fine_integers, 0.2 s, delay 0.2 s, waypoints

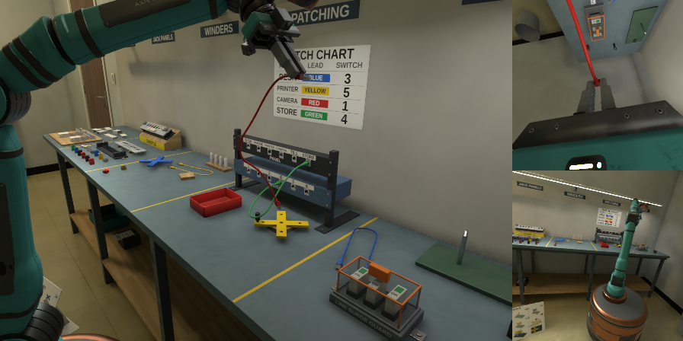R 133 -649 1277, -42 -51 -75, 77 -64 0, 12. Base. Camera -508 -619 1284, 95 7 -31, 7 -100 0
13253,-64886,127701,24353,11382,-9171,1158,0,0,0

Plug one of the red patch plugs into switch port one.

16877,-59607,130701,21011,15176,-8114,14,-89,-34,0
